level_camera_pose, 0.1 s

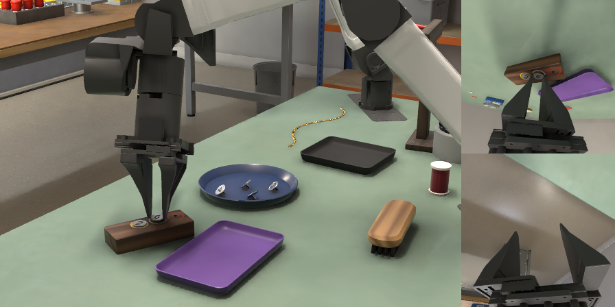R -39 329 1470, 2 100 -2, 7 -2 -100, 75. L -98 412 924, -7 92 -38, 99 4 -10, 17. Camera 448, 0 34 94, 100 1 0
R490582617502600498507498400075 L475603481493592462599504490017

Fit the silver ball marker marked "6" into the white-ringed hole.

L475603481492592462599504490032
